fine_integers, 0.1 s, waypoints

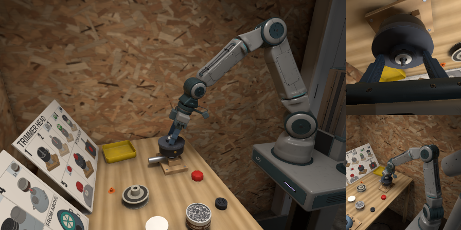R 585 -87 968, 39 -7 -92, 16 99 0, 69. Base. Camera 743 654 1341, -20 -92 -34, -98 21 0
58505,-8697,96820,2205,27317,-505,6940,0,0,0

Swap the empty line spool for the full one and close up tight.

58017,-8591,98320,2005,27289,-432,6940,-9,-1,-5
